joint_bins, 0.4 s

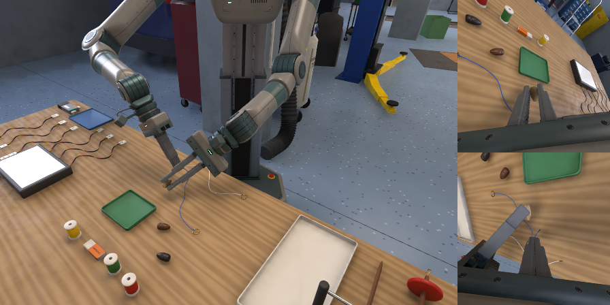R joints 37 45 -54 94 -114 56 82, 640 -223 51, 29 44 -85, -66 -55 -51, 0. L joints 39 -12 -33 46 -120 47 -3, 710 -239 49, 25 -79 -56, -36 -61 71, 17. Torso joints 895. Camera 1314 -65 575, -82 0 -57, -1 100 0

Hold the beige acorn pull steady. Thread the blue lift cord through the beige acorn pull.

118 130 134 116 164 99 50 0 128 128 128 128 128 128 128 0 128
